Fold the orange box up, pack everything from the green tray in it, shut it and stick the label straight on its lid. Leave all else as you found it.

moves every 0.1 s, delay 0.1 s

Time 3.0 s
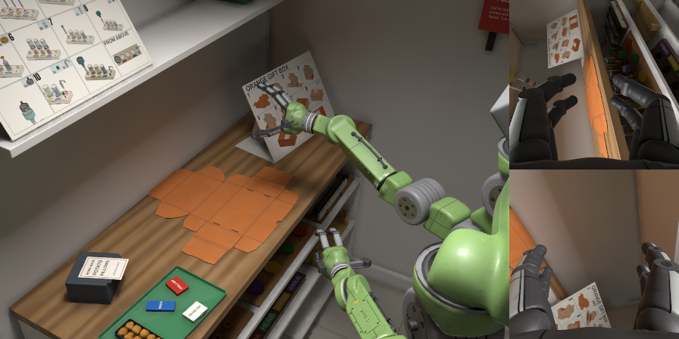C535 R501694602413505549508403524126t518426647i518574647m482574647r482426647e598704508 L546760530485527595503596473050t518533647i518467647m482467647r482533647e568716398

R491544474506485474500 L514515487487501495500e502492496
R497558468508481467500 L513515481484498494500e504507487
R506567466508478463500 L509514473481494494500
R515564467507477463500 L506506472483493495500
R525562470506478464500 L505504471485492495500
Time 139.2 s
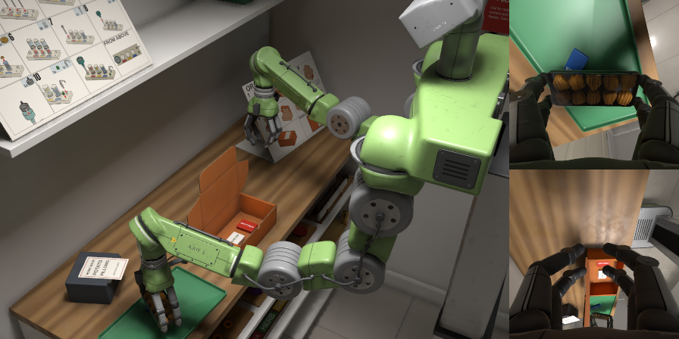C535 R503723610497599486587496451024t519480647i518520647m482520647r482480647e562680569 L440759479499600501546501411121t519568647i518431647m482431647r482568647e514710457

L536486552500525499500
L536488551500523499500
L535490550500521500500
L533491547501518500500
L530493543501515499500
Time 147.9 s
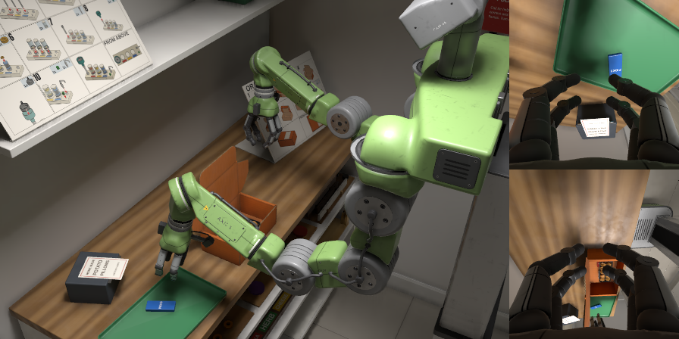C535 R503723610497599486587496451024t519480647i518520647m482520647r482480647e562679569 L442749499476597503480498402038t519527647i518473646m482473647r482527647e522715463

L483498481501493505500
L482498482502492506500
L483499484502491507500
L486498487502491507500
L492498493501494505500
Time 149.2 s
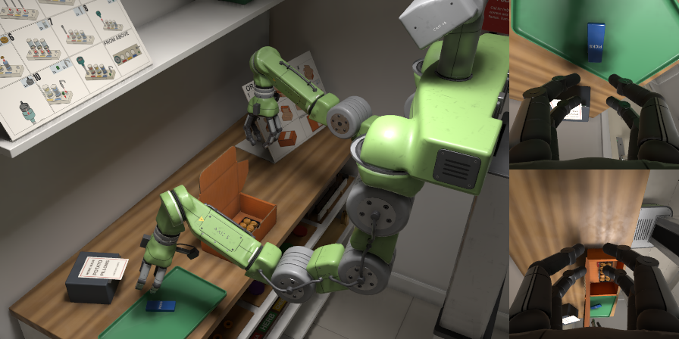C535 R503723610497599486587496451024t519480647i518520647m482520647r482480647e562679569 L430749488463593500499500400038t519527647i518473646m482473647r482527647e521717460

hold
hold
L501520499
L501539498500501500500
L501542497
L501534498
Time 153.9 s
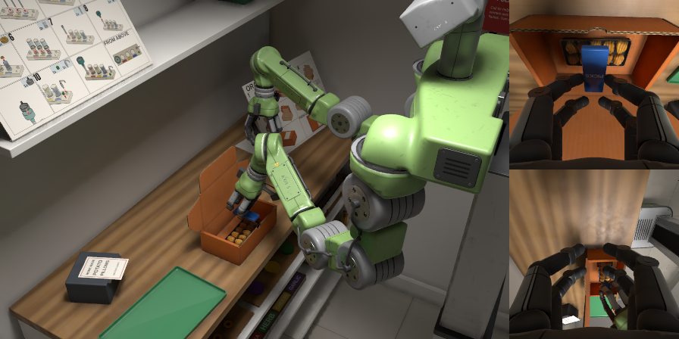C535 R503723610497599486587496451024t519480647i518520647m482520647r482480647e562679569 L486748558468593519449500414026t518521647i518479647m482485646r482514645e539714480

L500499498t500496499i500506499m500499500r500501500
Lt500497499i500505499m500498500r500502500
L500499498i500504499
Lt500498499m500498501r500502501
Li500504499
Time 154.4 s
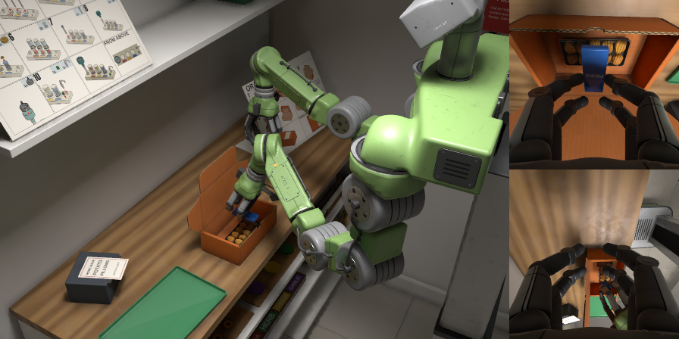C535 R503723610497599486587496451024t519480647i518520647m482520647r482480647e562679569 L486748558468593519449500414027t518521647i518478647m482484646r482516645e539715480

Lt500496499i500506498m500501500r500499500
Lt500495499i500507498m500503499r500497499
L500502499
L498514501
L496527502500501500500m500499500r500501500
L496527501t500497499i500505499
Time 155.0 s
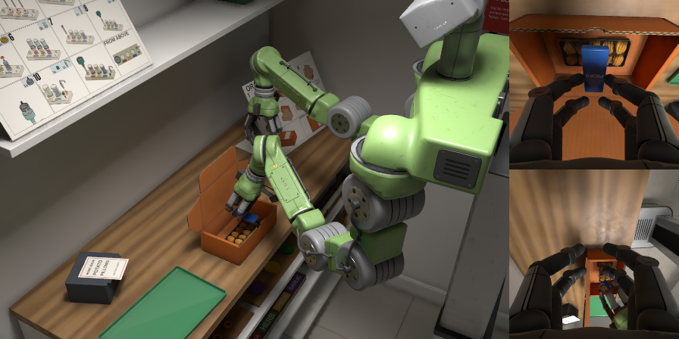C535 R503723610497599486587496451024t519480647i518520647m482520647r482480647e562679569 L485751558468593519449500414026t518521647i518479647m482486645r482514645e539715480

L498520500i500504499m500498501r500502501
L500515499m500498501r500502501
L500513498i500504499
L501507498t500498499
L501502499i500503499m500499500r500501500
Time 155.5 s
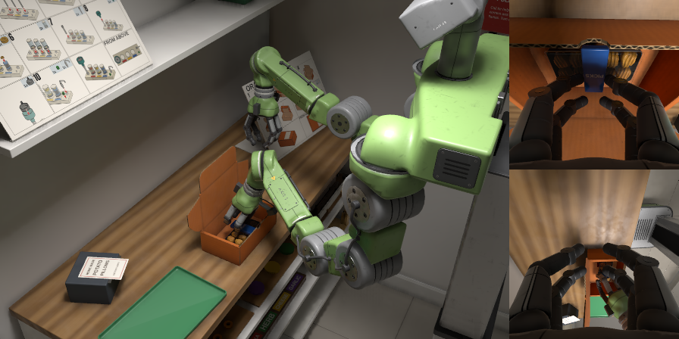C535 R503723610497599486587496451024t519480647i518520647m482520647r482480647e562679569 L484762559468593519448500415027t518521647i518478647m482483646r482516646e539718479

hold
Lt500495499i500506499m500502499r500498499
Lt500496499i500505499
Lt500499500i500502500m500501500r500499500
Lt500501500i500499500m500498501r500502501
Lt500502500i500498500m500497501r500503501
Lt500503500i500497500m500496500r500504500
Lt500503500i500497500m500496500r500504500
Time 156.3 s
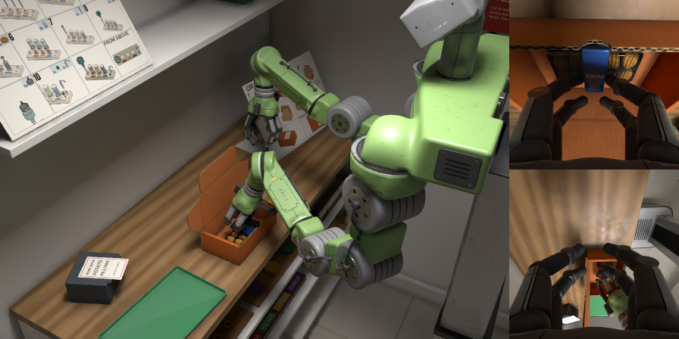C535 R503723610497599486587496451024t519480647i518520647m482520647r482480647e562679569 L484762559468593520448500415028t518522647i518478647m482483646r482517646e539718479

Lt500506500i500494500m500493500r500507500
Li500494500m500494500r500507500
Lt501506500i500493500m500495500
Li500495501
Li500496501
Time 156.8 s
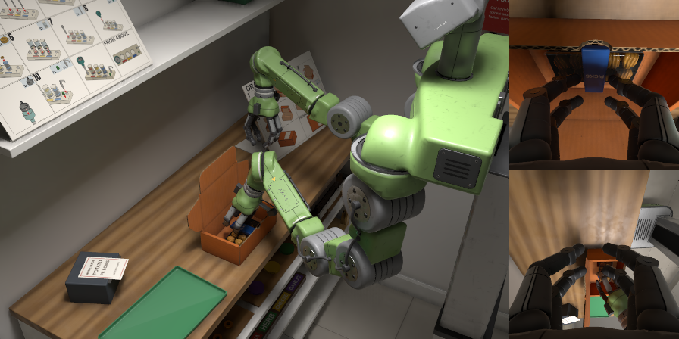C535 R503723610497599486587496451024t519480647i518520647m482520647r482480647e562679569 L484762559468593520448500415038t518527646i518473646m482475646r482525646e539718479

Lt500499500i500501500m500502500r500498500
L501499498t500493498i500510498m500510497r500490497
L501490498t500486497i500519495m500519494r500481494
L501478498t500483495i500524492m500523492r500477492
L504466497t500504502i500494502m500491503r500509503
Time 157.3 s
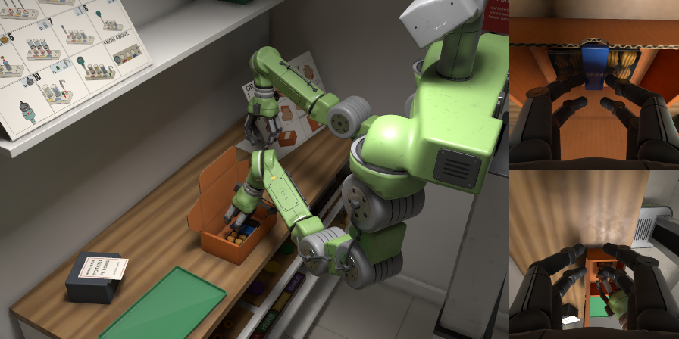C535 R503723610497599486587496451024t519480647i518520647m482520647r482480647e562679569 L484760559468593519448500415020t519519644i518484643m482487643r482514643e539718479

L506463495m500484505r500516505
L505475496
hold
L500498499
hold
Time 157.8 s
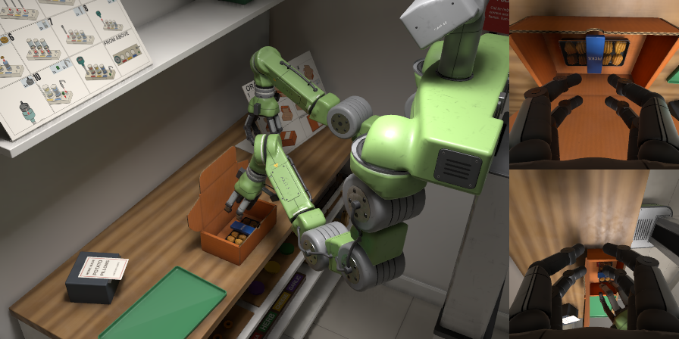C535 R503723610497599486587496451024t519480647i518520647m482520647r482480647e562679569 L486748557468593519448500415035t519526647i518474646m482475647r482525646e539714480

R500499498 L498497496500502500500t500497500i500503500m500503500r500498500
R497499494 L488484483498512500500t500495500i500505500m500505500r500495500
R493499490 L478469470496523499500t500495500
R491500488500501500500 L473465466496529499500t500499500i500501500m500501500r500499500
R490500488 L473468468496530499500t500493498i500509497m500509497r500491497
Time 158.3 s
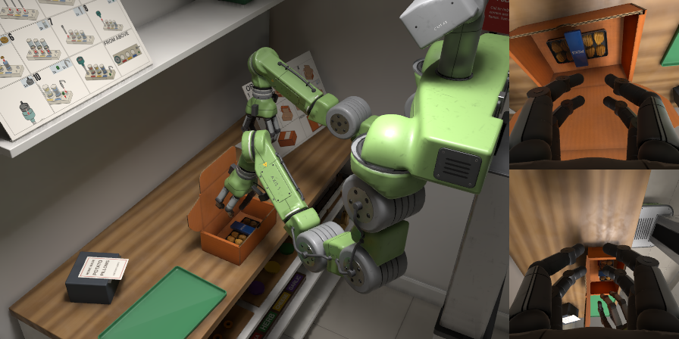C535 R501723608497599486587496451024t519480647i518520647m482520647r482480647e561679568 L480739550474594523430498429027t519521647i518478646m482479647r482522646e536713477

R490500489 L475473473495530499500t500499500i500502500m500501500r500498500
R491500490 L477477478494530499500t500495499i500506499m500506499r500494499
R492500490500501501500 L478481483494529498500t500502501i500498502m500497502r500503502
R492500490 L479484487494529498500i500498501m500498501r500502501
R492500490 L480487490495529499500
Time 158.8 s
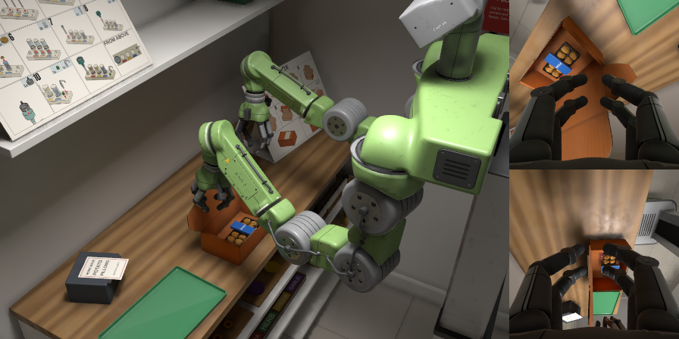C535 R496723602496599486586497449024t519480647i518520647m482520647r482480647e559679566 L467727538491597524403496478020t519518646i518482646m482482646r482518646e524704476

R492499490 L481490493495529499500
R492499490500501500500 L482494497495529498500
R492500490 L482497500494529498500
R492500491 L482498503495529498500
R493500492 L484499504496527498500
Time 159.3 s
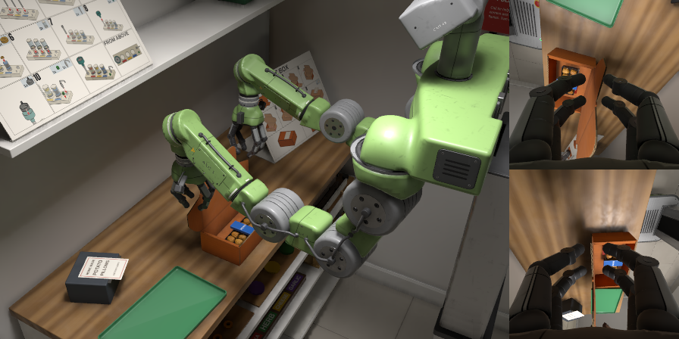C535 R491724597496599486586497448024t519480647i518520647m482520647r482480647e556679564 L456724536506599515406501533023t519520647i518480647m482480647r482520646e511692481

R497500494 L491499502497517500500
L499499500499506501500
Le503481498
Le503481498
Le502480498
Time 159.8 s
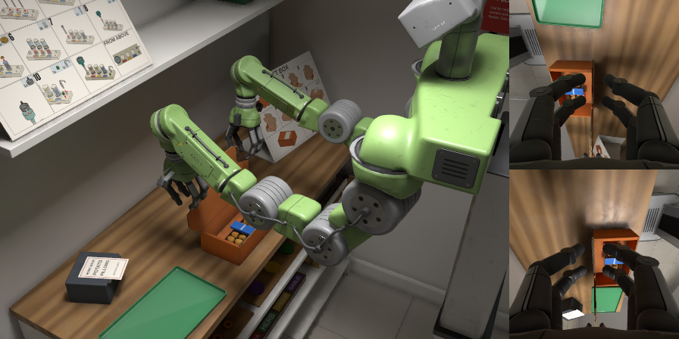C535 R489724596496599486586497448024t519480647i518520647m482520647r482480647e555679563 L453724537510599510415503552023t519520647i518480647m482480647r482520646e505687485

hold
R499500500
hold
L501500499
hold
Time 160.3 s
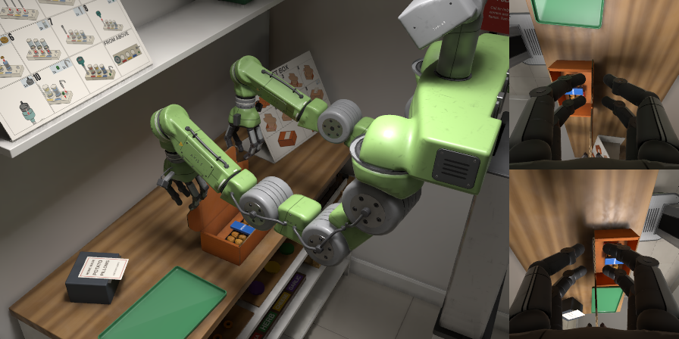C535 R489724596496599486586496448024t519480647i518520647m482520647r482480647e555679563 L453724537510599510414503552023t519520647i518480647m482480647r482520646e505687485

hold
hold
R501511497 L505510498500499499500
R501522496500499499500 L508521498500498499500e505512498
R501526495 L508525499e507511498
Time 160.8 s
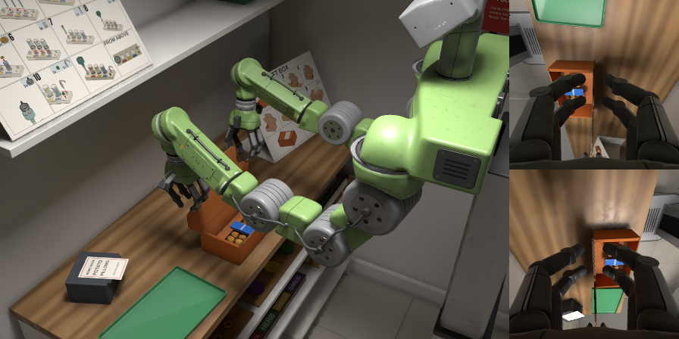C535 R489727595496599486586496449024t519480647i518520647m482520647r482480647e555680563 L454727537511599510414504551023t519520647i518480647m482480647r482520646e505689485

R500522496 L505522500
R501513497 L503513500500500500500
hold
L501499499
hold
hold
